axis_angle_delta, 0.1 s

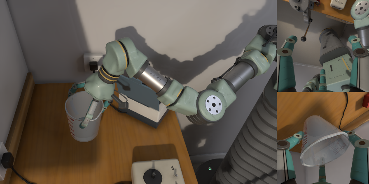R 578 -583 207, 35 -32 -88, 84 -31 45, 107, tips 0 -63 147, 55 28 146, -54 28 146. L 383 -25 503, 0 0 -100, 0 -100 0, 142, tips 0 82 147, 71 -41 147, -71 -41 147. Camera 909 -167 786, -61 -40 -69, -61 79 7

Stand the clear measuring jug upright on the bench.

right position: 1.0 0.5 -4.6; rotation: 1.00 0.02 -0.05 4.4; gripper: 9.2; thumb: 0.0 3.3 -0.3; index: -4.4 -2.3 -1.0; middle: 4.4 -2.1 -1.0
left position: 0.0 0.1 0.0; rotation: -0.87 -0.47 -0.10 0.1
